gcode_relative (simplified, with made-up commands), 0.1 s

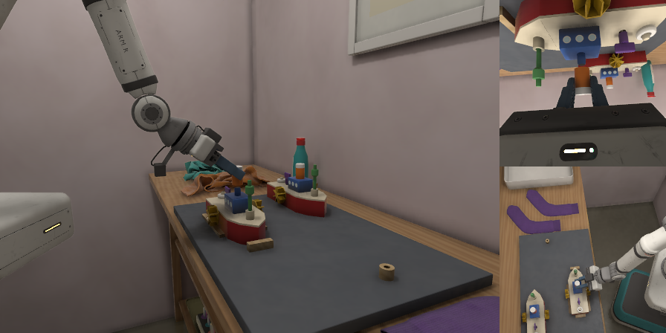R 512 265 154, 70 37 -61, -47 88 -1, 24. Camera 612 -436 290, -10 98 -17, 100 9 -2

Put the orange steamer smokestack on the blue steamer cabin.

G91 G1 X0.0 Y0.0 Z0.0 A0.0 B0.0 C0.0 S0.3
